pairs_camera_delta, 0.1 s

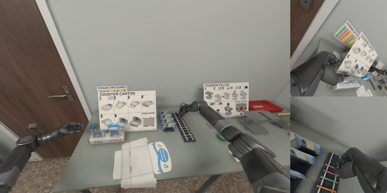R 299 157 824, -21 81 55, 0 -56 83, 2, tips 15 35 125, 16 59 126, 7 44 74, -10 40 66, -21 39 59. L -414 205 617, 98 10 19, 13 41 -90, 30, tips 15 -24 125, 21 -69 126, 4 -69 125, -12 -70 122, -27 -72 109. Base. Camera 1439, 0 -84 -54

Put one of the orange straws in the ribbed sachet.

R: position x=+0 y=+4 z=+3 rotation rx=+0.1 ry=+0.1 rz=-0.1 grip=+1 thumb thumb_x=+0 thumb_y=+0 thumb_z=+0 index index_x=+0 index_y=+0 index_z=+0 middle middle_x=+0 middle_y=+0 middle_z=+0 ring ring_x=+0 ring_y=+0 ring_z=+0 little little_x=-1 little_y=+0 little_z=-1 | L: position x=+0 y=+0 z=+0 grip=-1 thumb thumb_x=+0 thumb_y=+0 thumb_z=+0 index index_x=+0 index_y=+1 index_z=+0 middle middle_x=+0 middle_y=+0 middle_z=+0 ring ring_x=+0 ring_y=+0 ring_z=+0 little little_x=+0 little_y=+1 little_z=+0 | base forward=+0 left=+0 turn_left=+0.0
